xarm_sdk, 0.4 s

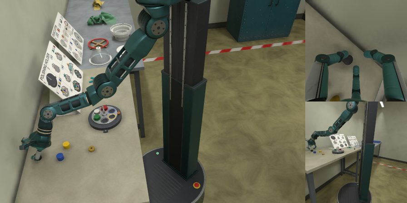R 667 -229 59, 38 -49 -79, -44 -84 31, 46, tips 0 -32 152, 27 16 152, -27 16 152. Base. Camera 761 757 1018, -50 -57 -65, -73 68 -4
arm.set_servo_cartesian([667.1, -229.4, 59.3, 158.5, -32.3, -15.5])
arm.set_gripper_position(267)
arm.move_thumb(0.0, -31.8, 152.4)
arm.move_index(27.0, 15.6, 151.9)
arm.move_middle(-27.4, 15.8, 152.5)
base.move(0.0, 0.0, 0.0)

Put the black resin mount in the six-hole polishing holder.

arm.set_servo_cartesian([666.0, -229.7, 53.8, 158.7, -32.4, -15.4])
arm.set_gripper_position(290)
arm.move_thumb(0.0, -33.8, 152.4)
arm.move_index(29.0, 16.6, 152.9)
arm.move_middle(-29.4, 16.8, 152.5)
